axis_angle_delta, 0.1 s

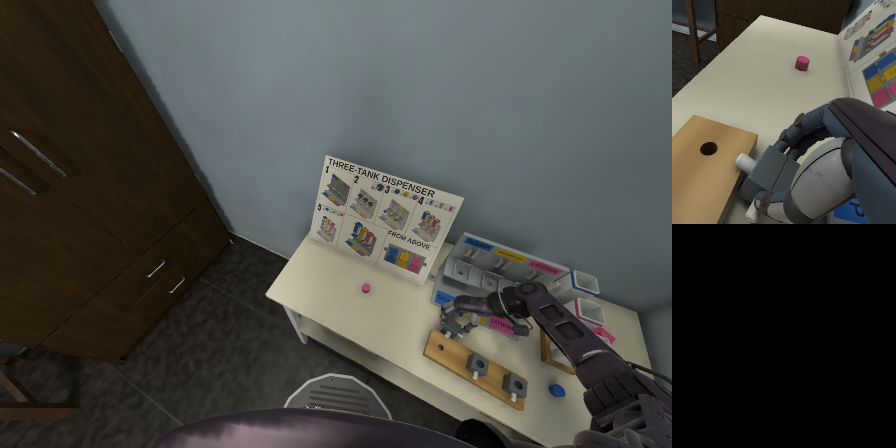R 345 -292 37, -41 24 -88, 50 87 0, 31, tips 13 17 104, 20 61 105, 5 60 105, -8 34 54, -18 33 49. Base. Head 7 52. Camera 125 5 729, 61 7 -79, 12 -99 0

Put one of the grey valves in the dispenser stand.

position: 0.0 0.0 0.1; gripper: 1.6; thumb: 0.2 2.6 -0.8; index: -0.1 -1.2 -0.3; middle: -0.1 -1.3 -0.5; ring: 0.0 0.0 -0.1; little: 0.0 0.0 -0.2
